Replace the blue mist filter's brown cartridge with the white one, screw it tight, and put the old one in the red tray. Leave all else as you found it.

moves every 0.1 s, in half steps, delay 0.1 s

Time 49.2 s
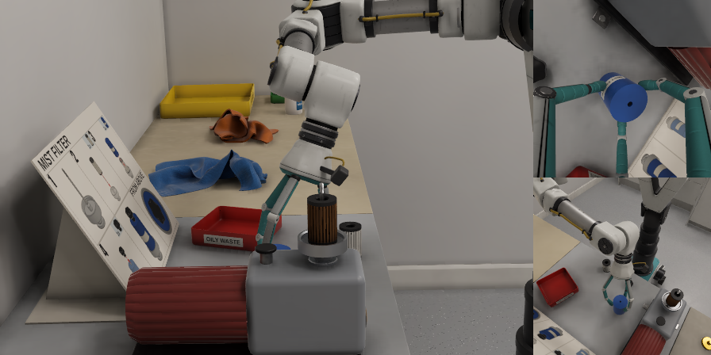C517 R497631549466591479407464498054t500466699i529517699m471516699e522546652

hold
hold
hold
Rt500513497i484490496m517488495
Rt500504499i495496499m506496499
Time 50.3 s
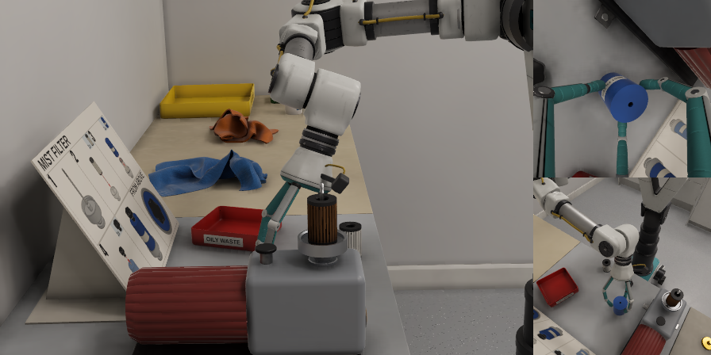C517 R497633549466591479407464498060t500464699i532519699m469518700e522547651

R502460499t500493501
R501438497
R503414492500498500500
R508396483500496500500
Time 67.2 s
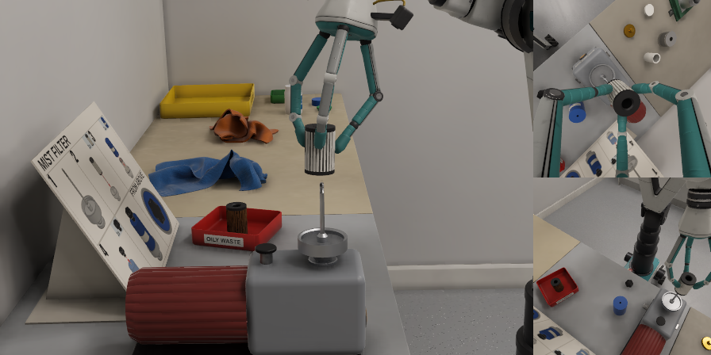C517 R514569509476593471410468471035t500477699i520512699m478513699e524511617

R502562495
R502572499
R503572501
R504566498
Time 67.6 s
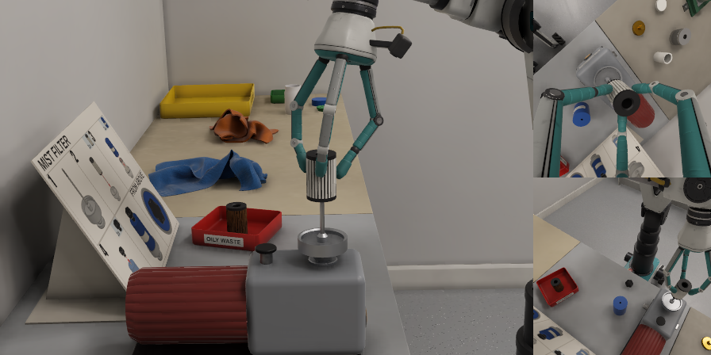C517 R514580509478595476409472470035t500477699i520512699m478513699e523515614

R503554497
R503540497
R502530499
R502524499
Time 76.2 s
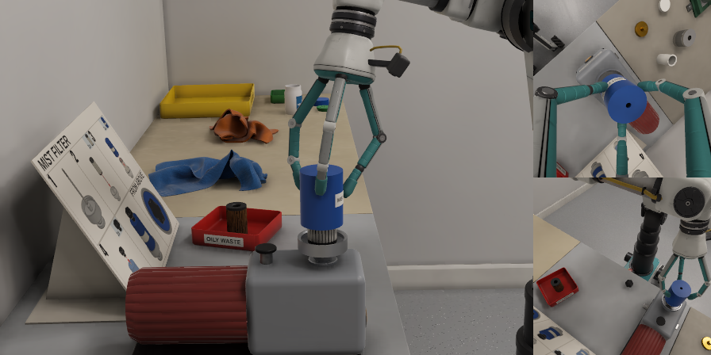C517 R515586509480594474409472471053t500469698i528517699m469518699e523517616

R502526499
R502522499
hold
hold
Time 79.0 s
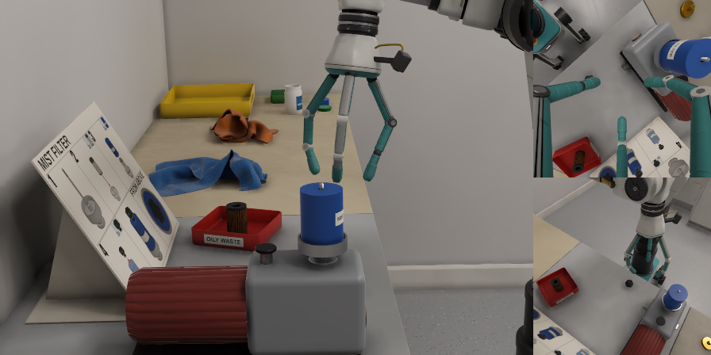C517 R523592542487598484407482468077t500455700i539523699m461523699e523518641

R514610559522492486500
R513612545519492488500
R510610533517492488500
R506594519513494490500
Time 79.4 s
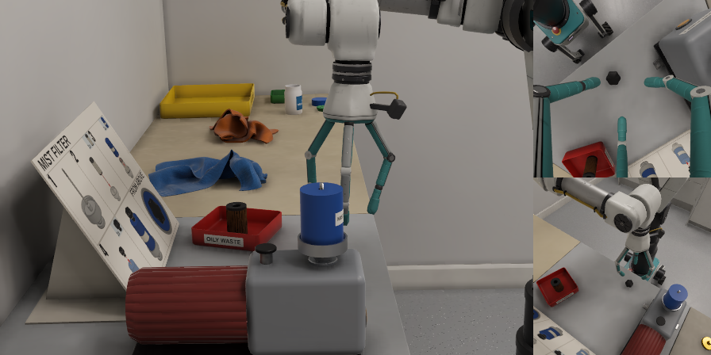C517 R526612553496600495408495462077t500455700i539523699m461523699e521528644

R503572507508496494500
R503540501
hold
R502502499
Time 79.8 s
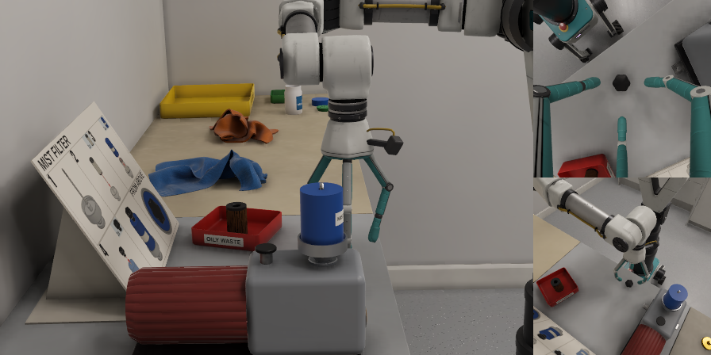C517 R527623556500600500409500460077t500455700i539523699m461523699e520536643

hold
hold
R502524499502500499500t500506500i496497500m505497500
R504550498t500511500i491494500m510494500
R504572498t500512500i490494500m510494500
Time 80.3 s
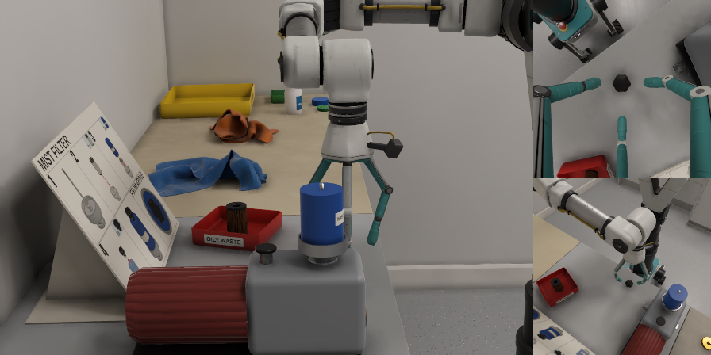C517 R527626556500600500409500460071t500459700i537521699m463521699e520537643

R501574497500502500500t500512500i490494500m510494500
R502564499t500512500i490494500m510494500e499532498
R502546499t500511500i490494500m510494500
R501524497t500505500i496498500m504498500
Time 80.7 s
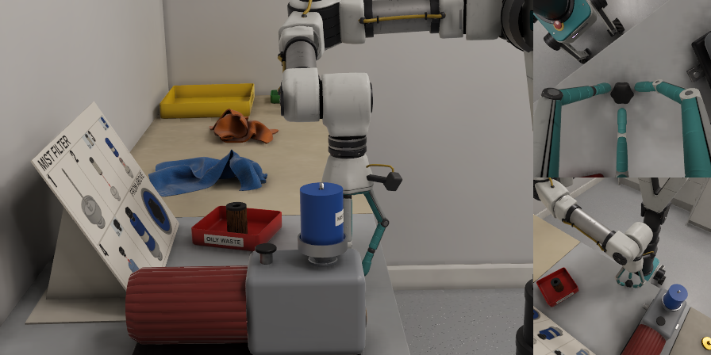C517 R527638556500600501408501460039t500476700i523513699m477513699e520544641

Rt500503500i496498500m504498500
Rt500504499i495497499m505497499
R504500498t500511497i487492496m513493496
Rt500516494i480488492m521489492
Rt500516494i479488492m521489492
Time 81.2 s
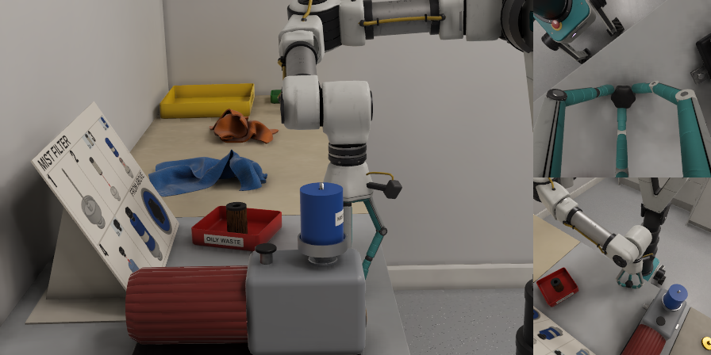C517 R527640556500600501408500460031t500480699i520511699m480511699e520545641

hold
Rt500514496i479488492
Rt500513496
Rm521489492
hold
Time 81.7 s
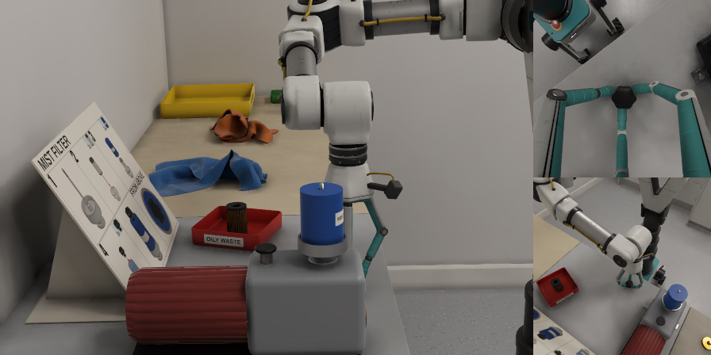C517 R527641556500600501408500460029t500481698i520512699m481511699e520545641

R501494497
R501472497
R499444494
R498410486500498500500
R495390474500496500500
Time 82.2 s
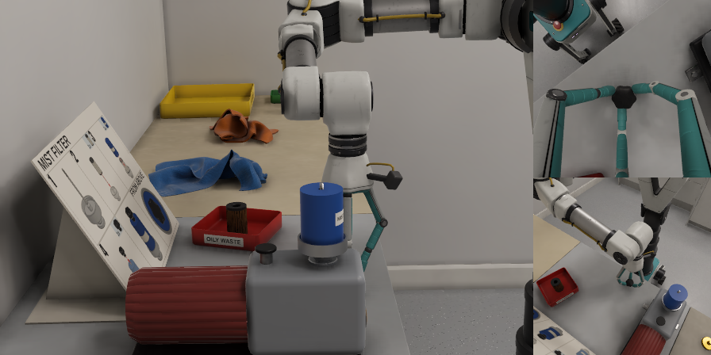C517 R527635555500600500408500460029t500481698i520512699m481511699e520543641

R492378460500492500500
R489376448500486500500i478488492m522490492
R487378440500478500500
R485380435500470500500
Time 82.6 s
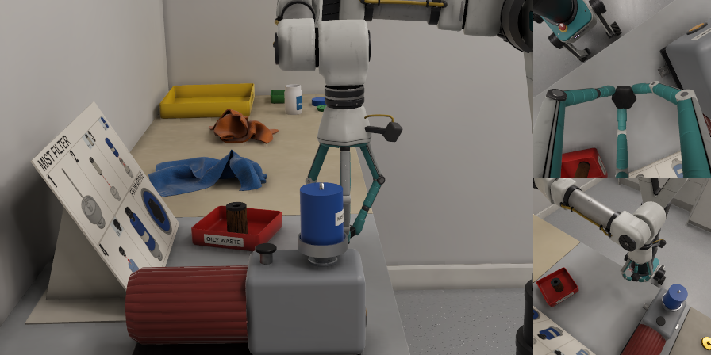C517 R525614549500600500411500455029t500481698i520512699m481511699e520533637

R483384429500466500500
R481386425500464500500e509444429
R481390421500462500500
R480394417500462500500
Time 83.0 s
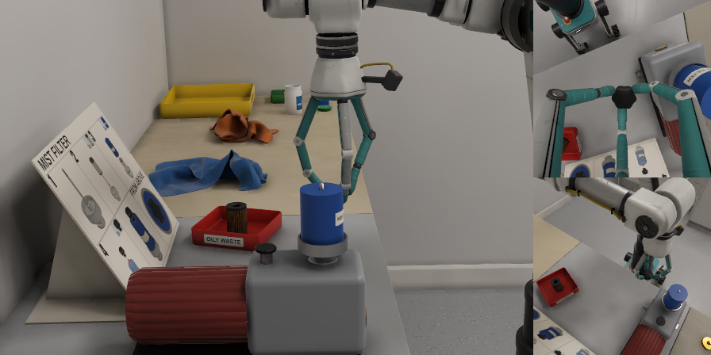C517 R521594536500600500422500437029t500482698i520512699m481511699e521524626

R480400413500462500500
R478406407500462500500i478489492m522491492
R476420404501466502500
R478444403501470502500
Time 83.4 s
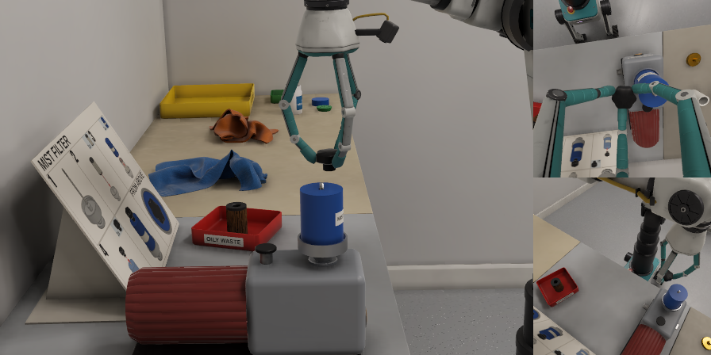C517 R517576521501600501439501421029t500482698i520512699m481511699e524515611

R483484425499478503500
R488518453499484503500
R495524483
R500514496
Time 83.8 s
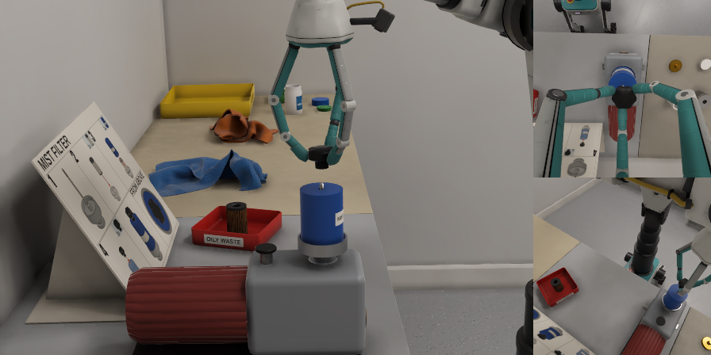C517 R514574509500600501450501414029t500482698i520512699m481512699e528514596

hold
Rt500512497i477490492
hold
hold
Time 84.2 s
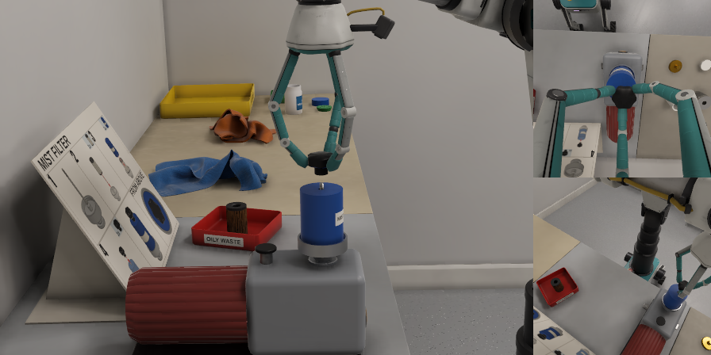C517 R514575508500600501450500413030t500482698i520512699m481511699e528515595

hold
hold
R503498501
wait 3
R503506503
R504514505
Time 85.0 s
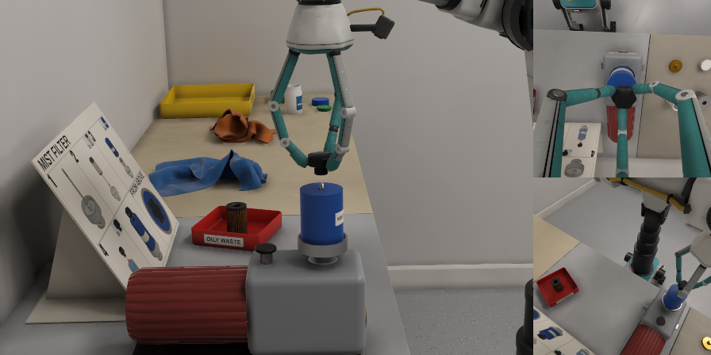C517 R514575509500600501450500413030t500482699i520512699m481511699e528515595

R504518505
R503516501
R502514499
R502514499497502499500m523492492
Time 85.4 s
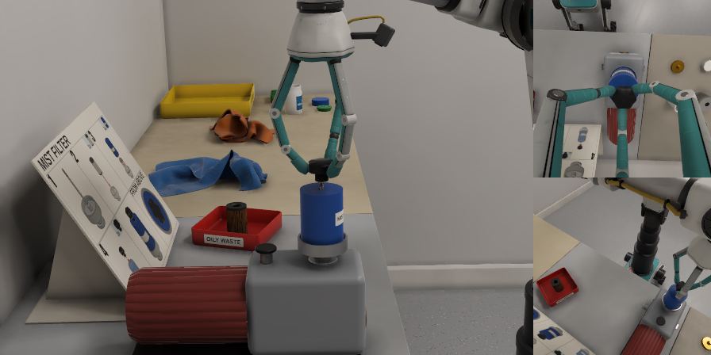C517 R514578509500600501450500413030t500482699i520512699m481511699e527516596

R502510499497516499500
R502504499500534500500
R506500498500560500500
R505500496500580500500
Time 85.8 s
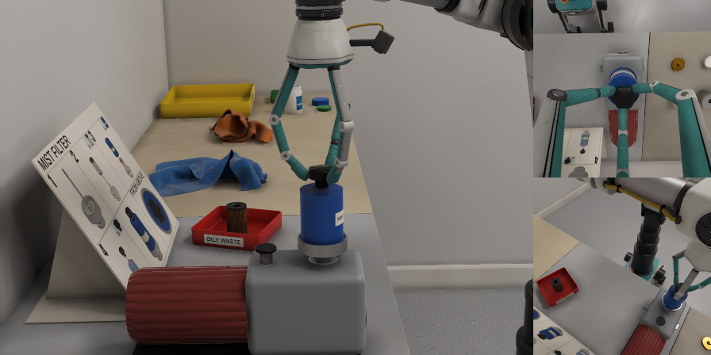C517 R514580509500600500443500418030t500482699i520512699m482512699e527517597

R505500496500602500500m522490493
R504500494500616500500i476491492
R504500494502624499500
R502500495500628500500e507482495
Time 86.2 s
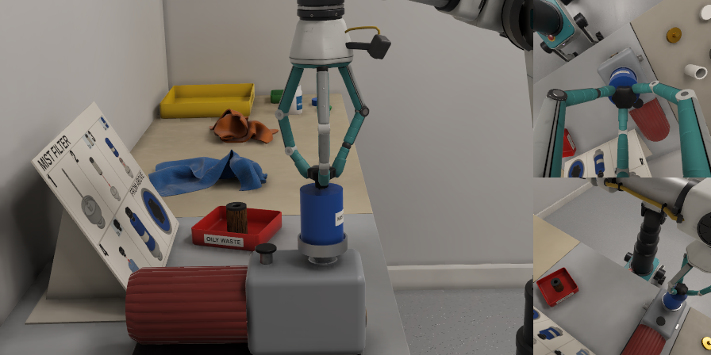C517 R514580509500600500408500461030t500482699i520512699m482512699e527516597

R502500495500628500500
R500500496500628500500
R499500494500628500500
R498500494500628500500t500511497i476491491m522490492
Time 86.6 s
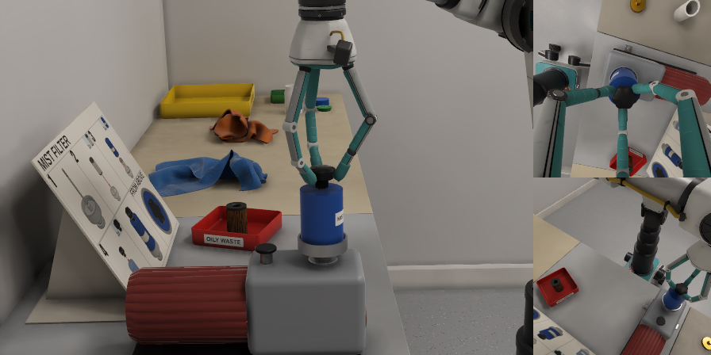C517 R514580509500600500407500537030t500482699i520512699m481512699e528513596

R498500496500628500500
R498500496500628500500
R498500496500628500500
R497500499500628500500
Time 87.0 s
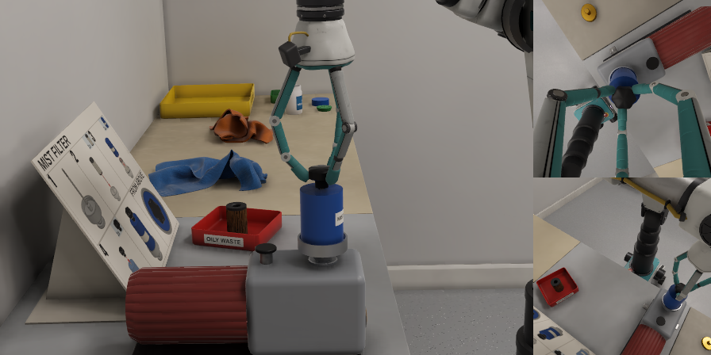C517 R514580508500600500460500592030t500481699i519512699m481511699e529511596

R497500499500628500500
R498500501500628500500
R498500501501628502500
R498500501501628502500e510478498
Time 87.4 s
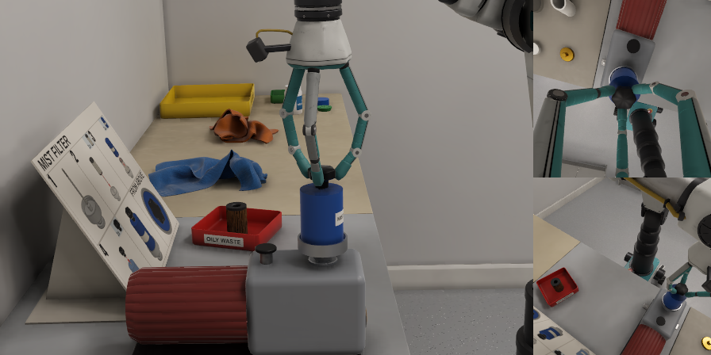C517 R513580508500600500536500593030t500481699i519512699m481511699e530508596

R499500503500628500500
R501500502500628500500
R502500504500626500500
R502500504500626500500m523492492
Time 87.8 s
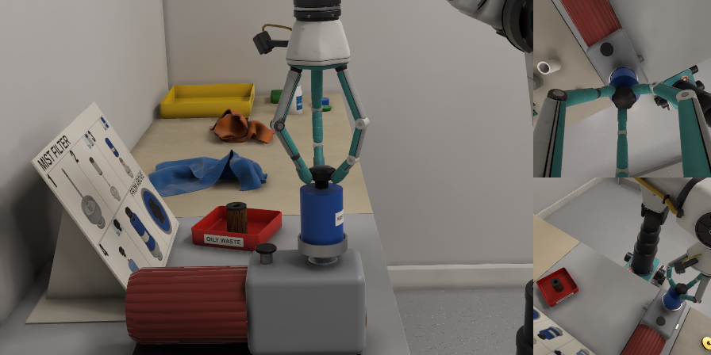C517 R513580508500600500591500541030t500482699i519512699m481512699e532504596

R502500504500628500500
R503500503500628500500
R503500503500628500500
R505500502500628500500e515474494
